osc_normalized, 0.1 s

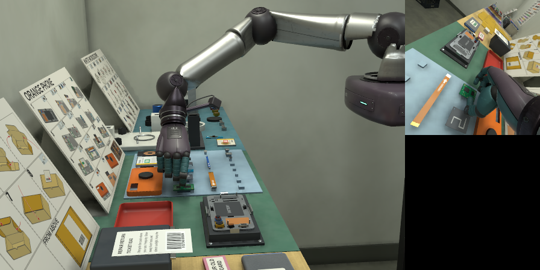R 586 123 22, -1 0 -100, 0 100 0, 21, tips 17 22 107, 17 72 108, 6 44 74, -10 40 66, -21 39 60. Base. Camera 589 1148 406, -5 -97 -25, -100 6 -2

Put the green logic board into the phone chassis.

[-0.003, 0.003, -0.006, 0.000, 0.000, 0.000, 0.55, 0.000, 0.000, 0.000, 0.000, 0.000, 0.000, 0.000, 0.000, 0.000, 0.000, 0.000, 0.000, 0.000, 0.000, 0.000, 0.000, 0.000, 0.000]
